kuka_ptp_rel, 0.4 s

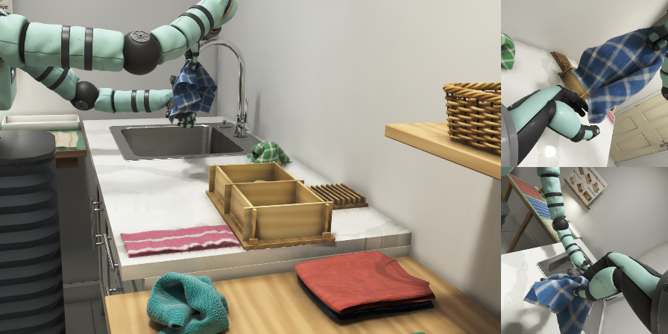R joints 80 26 -37 60 137 -107 -19, 522 3 306, -4 16 -99, -20 97 17, 1, tips 13 29 106, 18 42 106, 4 43 106. L joints 43 23 -24 62 141 -91 46, 485 40 156, -67 -74 -3, -72 64 28, 28, tips 13 -19 105, 18 -60 105, 3 -60 105. Torso joints 361. Base. Camera 167 -1450 443, 33 90 -27, 94 -34 3

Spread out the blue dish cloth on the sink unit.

R: GRIP(0.0)
L: PTP_REL {A1 -1.33, A2 -0.23, A3 -0.54, A4 3.65, A5 -1.85, A6 2.42, A7 1.04}
L: GRIP(28.1)
